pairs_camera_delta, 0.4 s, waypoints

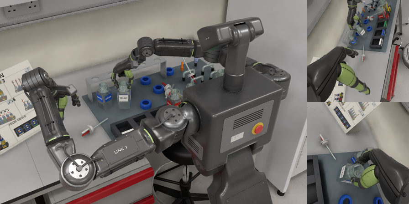R -133 -73 1557, 1 80 60, -97 -13 20, 34, tips 15 21 124, 23 70 125, 5 70 125, -10 40 61, -21 39 55. L -292 38 1218, 2 80 59, -29 57 -77, 96, tips 15 12 123, 24 -105 124, 6 -106 125, -10 -40 66, -21 -39 60. Base. Camera 1038, -2 -80 -60

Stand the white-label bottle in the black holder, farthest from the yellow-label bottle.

R: position x=+2 y=+38 z=-88 rotation rx=+0.0 ry=-14.8 rz=-11.2 grip=-15 thumb thumb_x=+2 thumb_y=+27 thumb_z=-8 index index_x=-2 index_y=-15 index_z=-4 middle middle_x=+0 middle_y=-13 middle_z=-5 ring ring_x=+0 ring_y=+0 ring_z=-3 little little_x=+0 little_y=+1 little_z=-3 | L: position x=+0 y=+0 z=-1 thumb thumb_x=+0 thumb_y=+0 thumb_z=+0 ring ring_x=+0 ring_y=+0 ring_z=+0 little little_x=+0 little_y=+0 little_z=+0
